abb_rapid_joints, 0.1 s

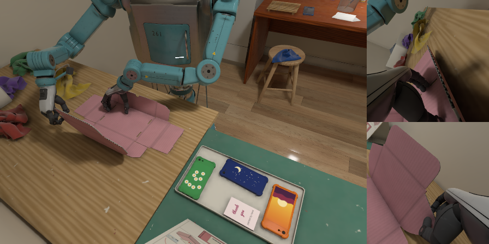R joints 40 46 -21 101 50 -74 25, 558 -309 93, -2 17 -98, 100 5 -2, 0, tips 19 39 103, 19 58 104, 6 43 64. L joints 55 -3 -74 87 39 -61 -19, 405 -182 17, 30 -3 -95, 6 100 -2, 69, tips 12 -4 124, 20 -90 125, 4 -87 125. Torso joints 271. Base. Camera 979 289 664, -63 -19 -75, -22 97 -6
T_ROB_R: MoveAbsJ [39.6,46.2,-21.2,101.1,49.9,-74.3,24.8], vmax, fine, tool0;
T_ROB_R: g_MoveTo 0.0;
T_ROB_R: Set_thumb [18.6,39.3,102.7];
T_ROB_R: Set_index [18.9,57.9,104.2];
T_ROB_R: Set_middle [6.4,43.3,64.0];
T_ROB_L: MoveAbsJ [55.4,-3.3,-74.2,87.3,39.2,-60.9,-18.7], vmax, fine, tool0;
T_ROB_L: g_MoveTo 69.3;
T_ROB_L: Set_thumb [12.4,-4.5,124.2];
T_ROB_L: Set_index [19.5,-90.5,125.1];
T_ROB_L: Set_middle [4.1,-87.1,125.1];
Set_torso [271.4];
Set_base [0.0,0.0,0.0];

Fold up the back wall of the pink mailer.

T_ROB_R: MoveAbsJ [40.0,45.9,-21.5,100.5,49.8,-74.1,24.4], vmax, fine, tool0;
T_ROB_R: Set_thumb [17.6,38.3,103.7];
T_ROB_R: Set_index [18.9,56.9,105.2];
T_ROB_R: Set_middle [6.4,44.1,62.7];
T_ROB_L: MoveAbsJ [54.9,-3.1,-74.8,85.4,39.3,-59.9,-19.7], vmax, fine, tool0;
T_ROB_L: g_MoveTo 67.9;
T_ROB_L: Set_thumb [15.5,-5.4,124.9];
T_ROB_L: Set_index [21.5,-89.5,125.1];
T_ROB_L: Set_middle [4.1,-88.0,125.0];
Set_base [-0.1,0.1,0.0];
